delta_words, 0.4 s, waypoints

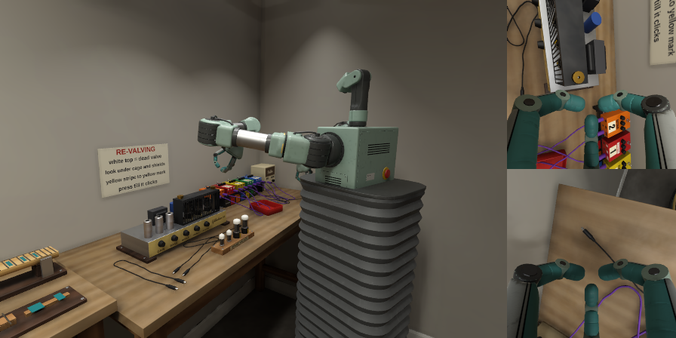R 344 378 1681, 27 93 24, -70 36 -62, 20, tips 0 -18 133, 16 9 133, -16 9 133. L -151 221 1226, -58 82 3, -81 -58 4, 19, tips 0 18 132, 16 -9 132, -15 -9 132. Base. Camera 482, 0 17 98, 100 -1 0

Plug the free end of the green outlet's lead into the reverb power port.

R right 45 down 75 away 17 tipnear 1 cw 11 tipleft 1 open 1t500500500i500500500m500500500 L left 1 open 1t500500500i500500500m500500500 B500500500
